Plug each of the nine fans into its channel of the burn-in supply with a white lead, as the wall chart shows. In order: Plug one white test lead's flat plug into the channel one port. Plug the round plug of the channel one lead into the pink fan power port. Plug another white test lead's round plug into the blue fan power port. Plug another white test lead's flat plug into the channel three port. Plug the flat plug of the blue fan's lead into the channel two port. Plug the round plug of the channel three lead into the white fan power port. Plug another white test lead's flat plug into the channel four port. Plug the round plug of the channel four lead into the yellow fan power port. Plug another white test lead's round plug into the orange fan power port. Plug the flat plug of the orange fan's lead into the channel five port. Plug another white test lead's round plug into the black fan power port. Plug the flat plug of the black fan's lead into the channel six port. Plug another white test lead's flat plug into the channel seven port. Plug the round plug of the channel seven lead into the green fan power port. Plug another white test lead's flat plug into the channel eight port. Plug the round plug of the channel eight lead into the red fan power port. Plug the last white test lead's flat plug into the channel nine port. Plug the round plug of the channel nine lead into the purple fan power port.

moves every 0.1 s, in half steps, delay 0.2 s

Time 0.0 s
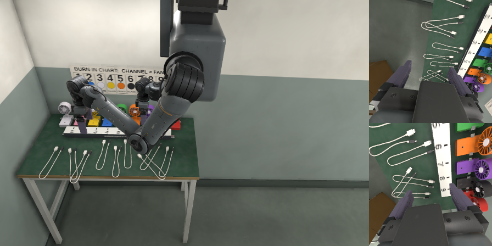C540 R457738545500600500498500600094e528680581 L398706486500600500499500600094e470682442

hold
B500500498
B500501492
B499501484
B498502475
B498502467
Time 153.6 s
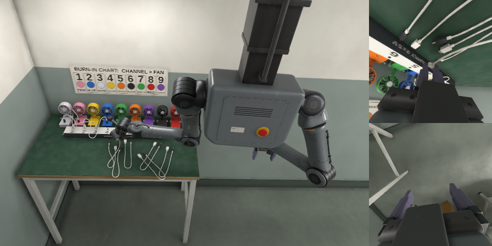C540 R631776509500600500600500494094e663718436 L414774542462583541431505428015e522724497

L520496495487470491500e466514456
L513494494487472491500e449512467
L506494493488478493500e437508479
L499492498487498495500e442506485
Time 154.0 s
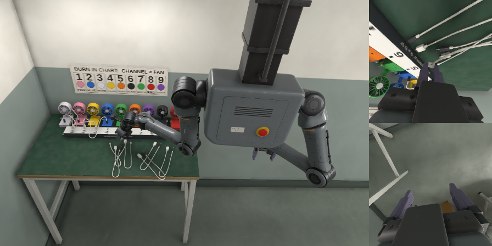C540 R631776509500600500600500494094e662718436 L419773540461589525450502414015e519727484

L496490506484518499500e448504483
L493486512484528503500
L490486516484530503500
L489484523486528502500
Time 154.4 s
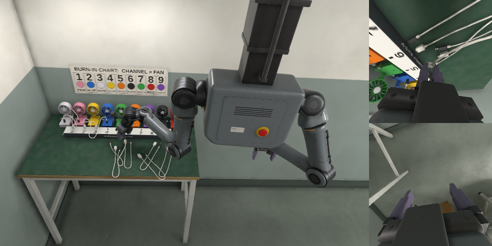C540 R631776509500600500600500494094e663718436 L419771541463591516447493416015e507729480

L489484528486528502500
L487484528484528503500
L487484528484528503500
L485486529486528502500
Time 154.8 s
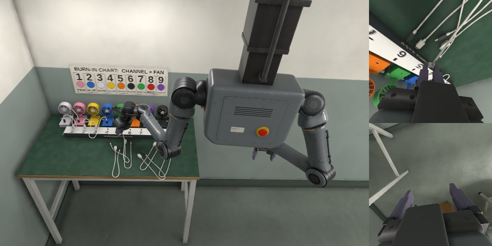C540 R631776509500600500600500494094e662718436 L417768546464592513430482431015e495728477

L485488529486530502500
L486488527486530502500
L489490523486528502500
L490492520486528502500
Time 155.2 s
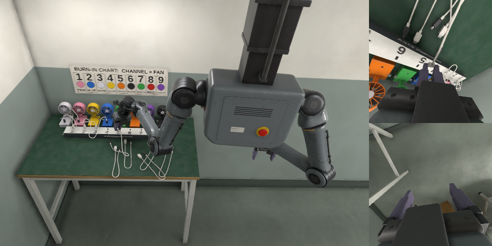C540 R631776509500600500600500494094e662718436 L414765552464593509417473451015e484725478

L490494516484528503500
L490496511484528503500
L492500506486528502500
L494500505486530502500
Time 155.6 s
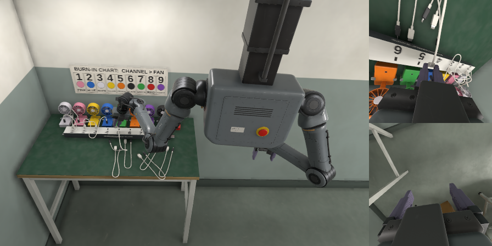C540 R631776509500600500600500494094e662718436 L411763557463593506410466474015e478723481

L494502505486530502500
L493502503486528502500
L493500503485528505500
L493500503485528505500
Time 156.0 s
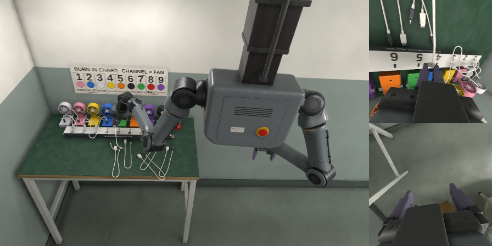C540 R631776509500600500600500494094e662718436 L410764558463593504407463497015e476722481

L494502501486528502500
L495502503486528502500
L495502503484528503500
L495502503484528503500
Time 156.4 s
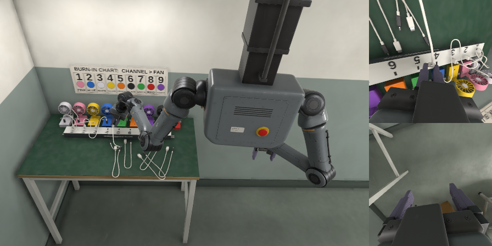C540 R631776509500600500600500494094e662718436 L408764558461592501411462524015e473721481

L494502501486530502500
L494504501486530502500
L495504503484528503500
L495502503484528503500
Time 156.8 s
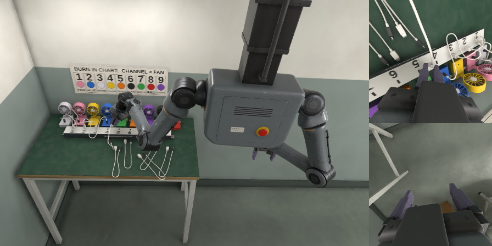C540 R631776509500600500600500494094e662718436 L407765559458591499420464548015e471720480

L495502503486528502500
L495504503486528502500
L495504503484528503500
L493504503484528503500
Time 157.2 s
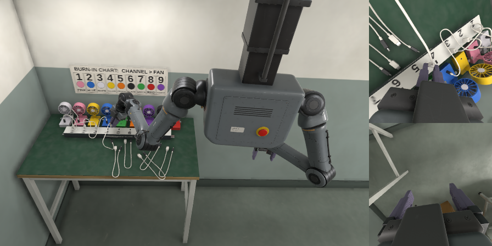C540 R631776509500600500600500494094e662718436 L406765559456590498432468566015e469719479

L491504504486528502500
L491506504486528502500
L491506504484528503500
L491506504484530503500
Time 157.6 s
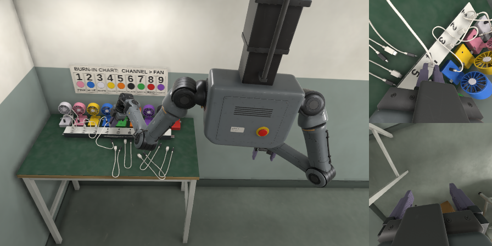C540 R631776509500600500600500494094e662718436 L404766560453588497451477584015e467718479

L492504506486530502500
L492506506486528502500
L490508507486528504500
L485510511486528504500
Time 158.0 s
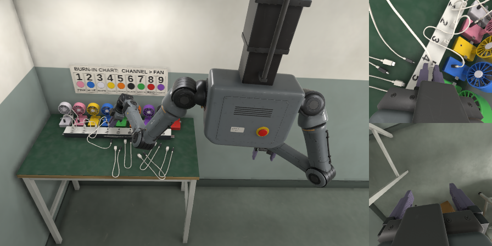C540 R631776509500600500600500494094e662718436 L402768561450587497472487595015e464717479

L486514513486528502500e480486509
L489514514487522502500e483488510
L489510510492516502500
hold
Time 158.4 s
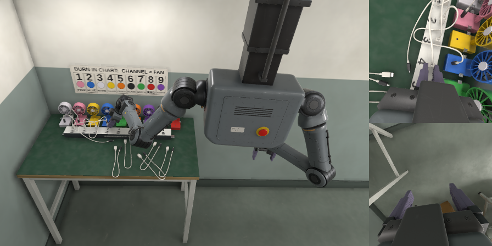C540 R631776509500600500600500494094e662718436 L400770563448585498491497600015e461714480

L500502500498502501500
hold
hold
hold
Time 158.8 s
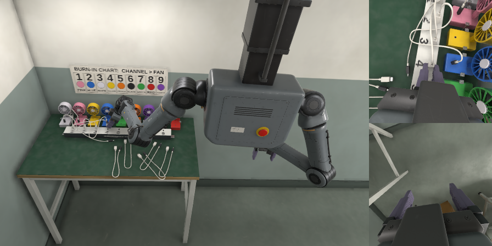C540 R631776509500600500600500494094e663718436 L399772564447585498499501600015e460714481

hold
L499488483
L497476461
L497468442
L498460430500500500500
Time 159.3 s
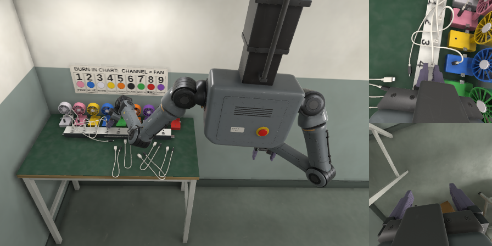C540 R631776510500600500600500494094e663718436 L398769562447585499499501600015e460714479

L498460426
L499466428
L505474431
L514478436
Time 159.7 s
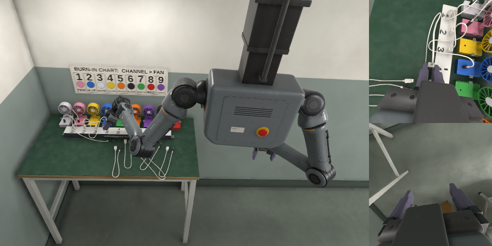C540 R631776509500600500600500494094e663718436 L398762548447585499499500600015e463717466

L532482436
L550484437
L566486438
L577486443
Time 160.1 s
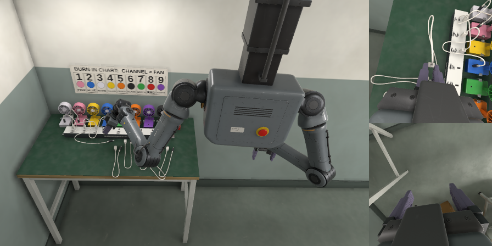C540 R631776510500600500600500494094e663718436 L403756532447585499499501600015e471719453

L582488454
L584492462
L585496478e497472451
L581500493
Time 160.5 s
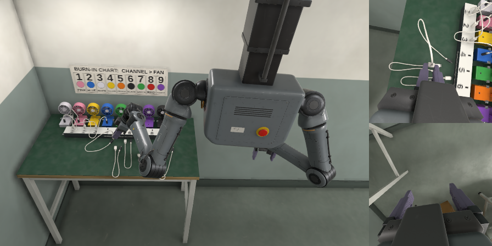C540 R631776509500600500600500494094e663718436 L420753520446584499499501600015e478716437

L580500502
L580500506
L584500509
L585502511
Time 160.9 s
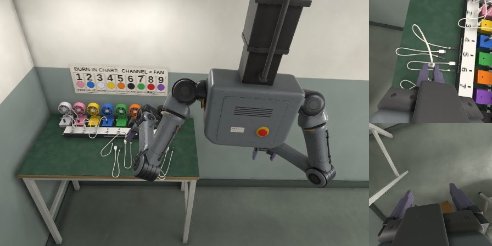C540 R631776509500600500600500494094e663718436 L439752518446584499499501600015e473709428

L570502511
L549502510
L526502508
hold
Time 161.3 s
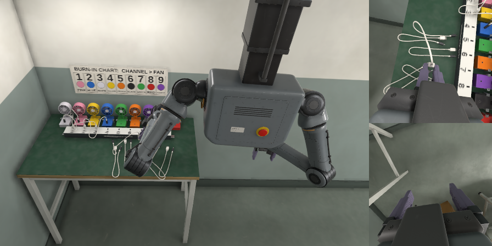C540 R631776509500600500600500494094e663718436 L454752520446584499499501600015e463705432

hold
hold
L500500500
L506500504
L518502516
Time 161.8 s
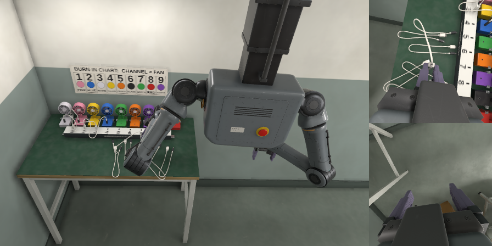C540 R631776509500600500600500494094e663718436 L457753521447585499499501600015e463706434

L533506533
L547510548
L550514558
L536516562
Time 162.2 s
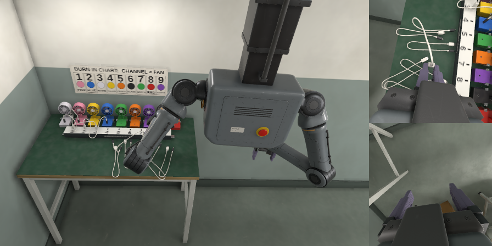C540 R631776509500600500600500494094e663718436 L461753524447584499499501600015e462708439

L518518567
L502522574501500502500
L491524579
L482524584501500502500
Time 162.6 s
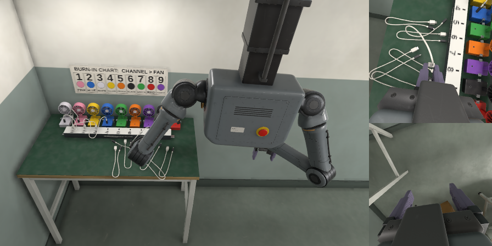C540 R631776509500600500600500494094e663718436 L469757538446584498499501600015e464715456

L479524577501500502500
L477520559501500502500
L471516541501500502500
L457512527
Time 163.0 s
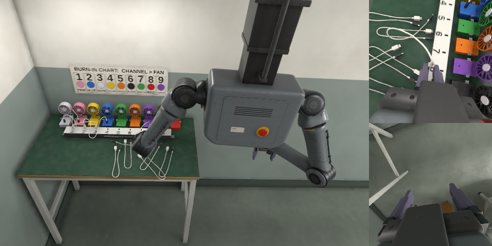C540 R631776510500600500600500494094e663718436 L466762556445583498498501600015e465718472

L443508520
L425504516
L415504512
L410504507
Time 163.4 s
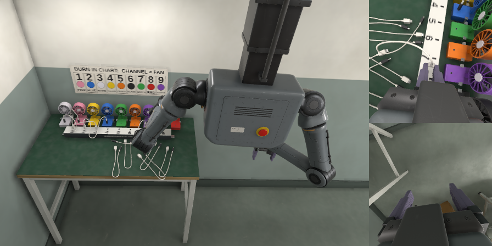C540 R631776509500600500600500494094e663718436 L456765563444583498498501600015e465717477

L411504504
L417506502
L421506498500502500500
L423504497501502497500
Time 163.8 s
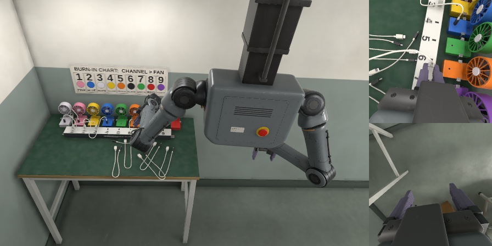C540 R631776509500600500600500494094e663718436 L437766565444583498498501600015e462716476

L423504497
L423504497501500497500
L424506498e485488514
L427510499
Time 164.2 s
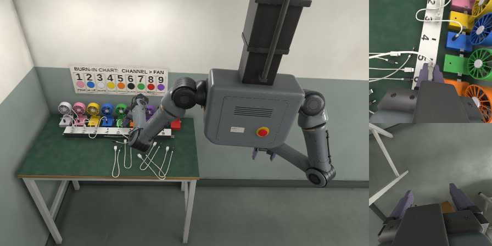C540 R631776509500600500600500494094e663718436 L421768564445584499499501600015e461715476

L433510499
L449512500499500498500
L468512502
L485506501
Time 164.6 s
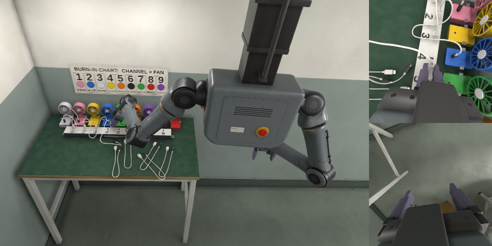C540 R631776509500600500600500494094e663718436 L403770564446584498498501600015e457712479

hold
hold
hold
hold
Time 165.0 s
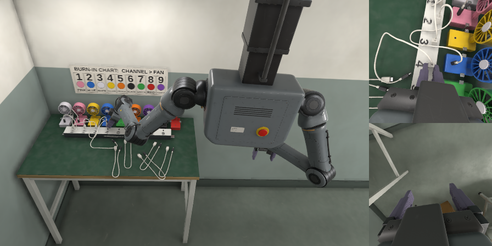C540 R631776509500600500600500494094e663718436 L398771564447585498498501600015e456711481

hold
hold
hold
L501504502502500499500
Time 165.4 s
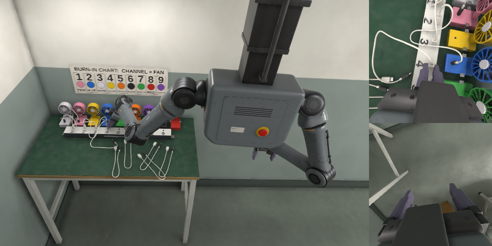C540 R631776509500600500600500494094e663718436 L398771564447585498498501600015e456711481

L501508502
L500508500502502499500
L500508500
L500508500
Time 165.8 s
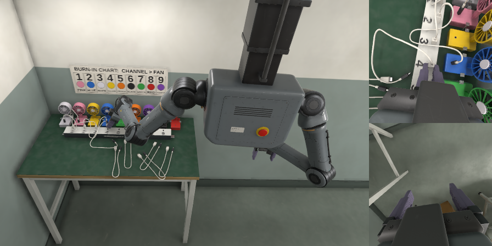C540 R631776509500600500600500494094e663718436 L398772564447585499498500600015e456711481

L500508500
L500508500
L500508500
L500508500
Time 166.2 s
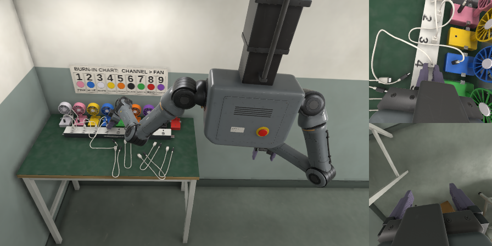C540 R631776509500600500600500494094e663718436 L398774564447585500499500600015e456711481

hold
hold
L500510500
L500512500
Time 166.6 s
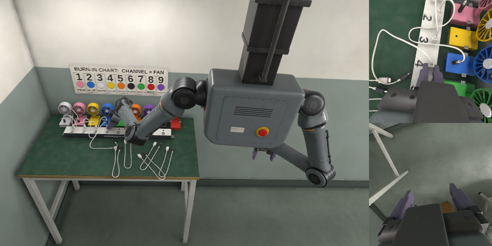C540 R631776509500600500600500494094e663718436 L398774564447585499499500600015e456711481

L500514500
L500516500
L500516500
L500514500
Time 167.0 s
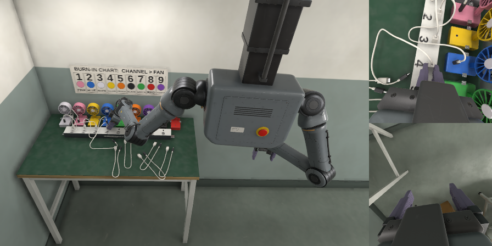C540 R631776509500600500600500494094e663718436 L398775564447585499499500600015e456711481

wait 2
L500510500
L500506500
L500504500
L500500500
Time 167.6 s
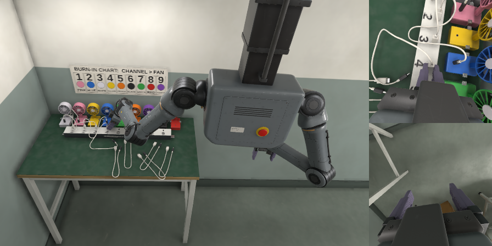C540 R631776509500600500600500494094e663718436 L398775564447585499499500600015e456711481

hold
hold
L500500500500500500514
L500500500500500500506
hold
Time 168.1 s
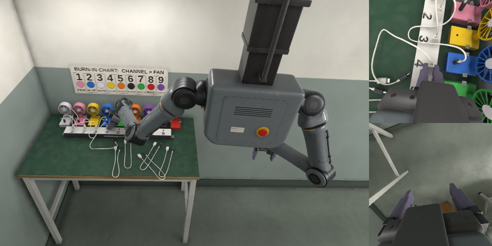C540 R631776509500600500600500494094e663718436 L398775564447585500499500600015e456711481

hold
hold
hold
hold
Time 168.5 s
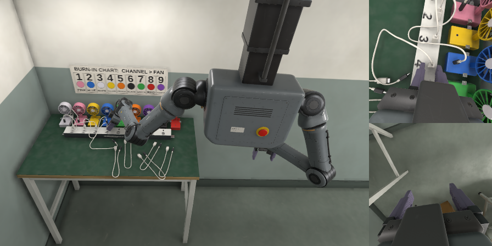C540 R631776509500600500600500494094e663718436 L398775564447585500499500600025e456711481

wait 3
L507476501
L516448501
L522424500
L524412500
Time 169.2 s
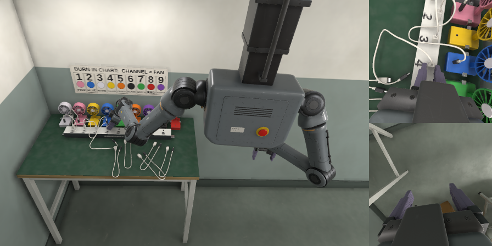C540 R631776509500600500600500494094e663718436 L399775564447585499499500600021e456711480

L518426500502498499500
L509452500504496500500
L501476497513492498500
L495490494523488498500
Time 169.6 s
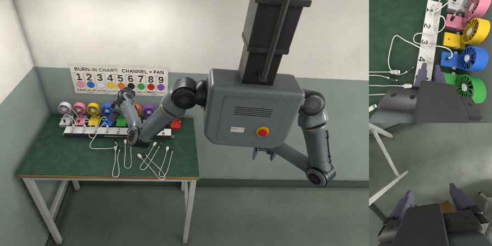C540 R631776509500600500600500494094e663718436 L404756564447585501499499600021e460714479

L489498492528486498500
L485500487528486498500
L481496483528486498500
L481496478528486498500e515508466
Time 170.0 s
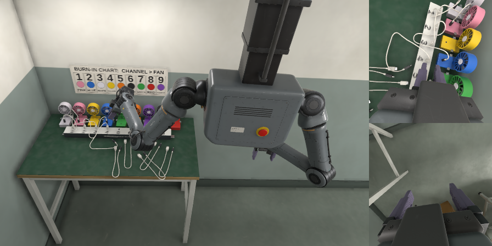C540 R631776509500600500600500494094e663718436 L403753563448585509491484598021e463716475

L478498477528486498500e515508466
L476498478528486498500e523512469
L477500475528484498500e529514473
L477498475528486498500
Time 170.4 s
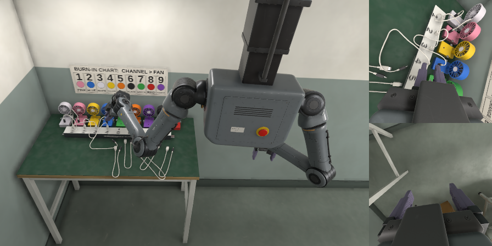C540 R631776509500600500600500494094e663718436 L398752559448583522480463591021e467719468

L477498475526486499500
L480496476527486501500
L483496479529486500500
L489498481528486498500
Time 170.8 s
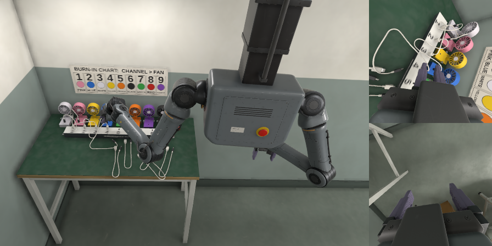C540 R631776509500600500600500494094e663718436 L393752553446578533469446578021e474722463

L494498487527484496500
L498498490525484492500
L498500492524486491500
L500502491525486488500
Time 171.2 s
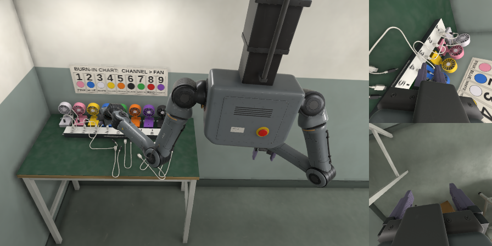C540 R631776509500600500600500494094e663718436 L390751549443571543460431561021e483725461

L503502492524486486500e532508520
L503502492522486485500
L503502492522484485500
L504504494524484486500
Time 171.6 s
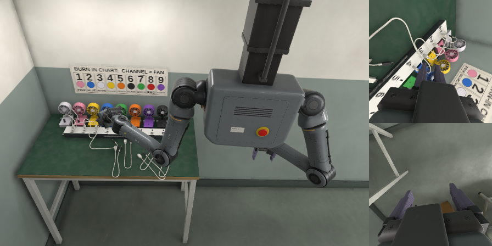C540 R631776509500600500600500494094e663718436 L391751548445567550448426542021e491727466

L504504494524486486500
L506504495524486486500
L506504495524484486500
L509506496523486487500
